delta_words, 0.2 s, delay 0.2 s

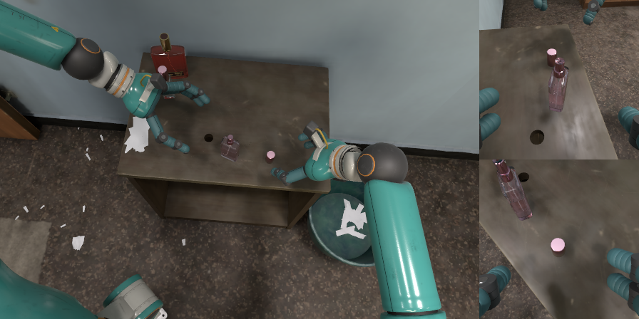R 131 687 278, -42 82 39, 69 0 73, 80, tips 0 -49 145, 12 47 146, -12 48 147. L -79 665 342, 78 59 -22, -28 1 -96, 99, tips 0 59 146, 12 -57 147, -12 -57 147. Camera 789, 3 93 36, 100 -3 0

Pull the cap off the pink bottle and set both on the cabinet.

done
